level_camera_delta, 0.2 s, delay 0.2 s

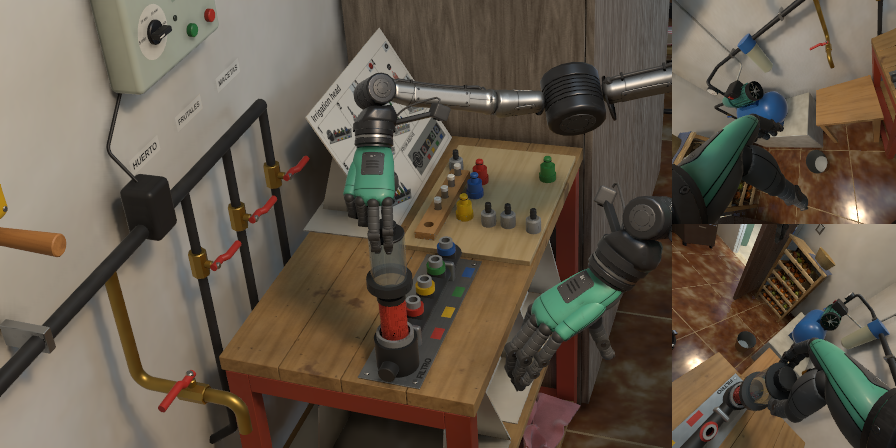R -29 945 1430, -3 100 -1, -14 -1 -99, 50, tips 14 13 124, 24 79 125, 6 78 125, -10 42 56, -22 42 51. L 177 895 1039, 0 100 0, 99 0 15, 96, tips 15 12 123, 21 -106 124, 4 -106 125, -13 -107 122, -28 -104 102. Base. Camera 1970, -6 54 84, 99 11 0

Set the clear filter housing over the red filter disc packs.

R502513498500500500486t502521496i499489499m500491498r500500500l500500500 L500500500 B500500500
